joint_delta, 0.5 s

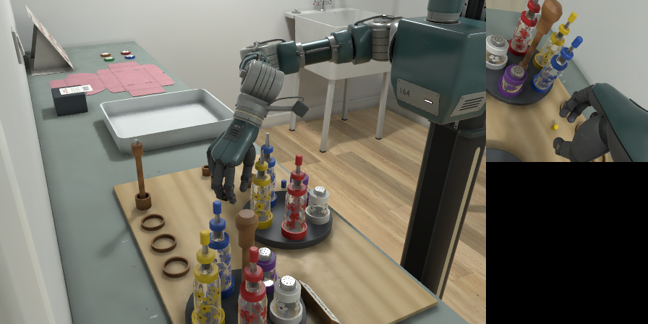R joints 79 22 -76 91 56 -71 41, 610 63 158, -1 0 -100, 89 45 -1, 30, tips 15 24 124, 24 70 126, 6 69 125, -10 40 65, -21 39 60. Torso joints 623. Base. Camera 930 747 621, -39 -79 -47, -90 44 0

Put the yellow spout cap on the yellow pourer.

R443468479327534647316500t500500500i500500500m500500500r500500500l500500500 T501
